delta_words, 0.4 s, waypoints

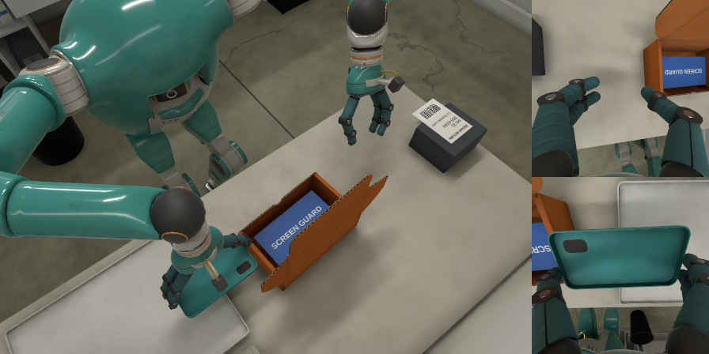R -138 688 209, 0 100 -2, -79 -1 -62, 126, tips 0 -86 139, 12 85 139, -12 85 140. L 178 657 493, 7 87 -49, -81 -23 -53, 56, tips 0 37 145, 12 -36 147, -12 -36 147. Base. Camera 794, -4 86 51, 100 5 0

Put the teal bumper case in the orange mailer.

R right 74 up 2 away 61 ccw 2 tipright 1t500503502i500499501m500498501 L right 0 open 1t500500500i500500500m500500500 B500500500
